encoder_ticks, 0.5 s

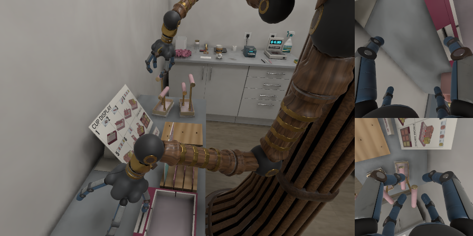R joints 64 109 -113 130 68 -62 126, 601 -354 339, 31 -16 -94, 55 -77 31, 70, tips 0 -45 179, 44 0 179, 0 45 179, -45 0 178. L joints 78 -10 -60 120 -4 -87 -7, 604 337 118, 46 8 -88, -86 -22 -47, 195, tips 0 110 179, 110 0 179, 0 -110 179, -110 0 179. Torso joints 541. Base. Camera 352 667 719, 11 -82 -56, -99 -14 2
2771,3286,765,3524,2820,1338,3485,70,0,-45,179,44,0,179,0,45,179,-45,0,178,2935,1930,1361,3412,2000,1062,1966,195,0,110,179,110,0,179,0,-110,179,-110,0,179,541,0,0,2048

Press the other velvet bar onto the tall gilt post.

2771,3285,765,3524,2820,1338,3484,70,0,-44,179,45,0,179,0,44,179,-44,-1,179,2936,1930,1360,3412,2000,1062,1966,195,0,110,179,110,0,179,0,-110,179,-110,0,179,541,0,0,2048
